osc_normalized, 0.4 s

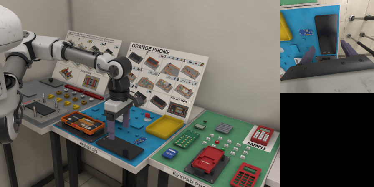R 592 -113 73, -1 0 -100, -99 -16 1, 85. Base. Camera -25 -634 550, 75 53 -39, 59 -81 3

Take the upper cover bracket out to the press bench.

[0.016, 0.301, 0.002, -0.007, -0.005, 0.455, 0.17, 0.000, 0.000, 0.000]
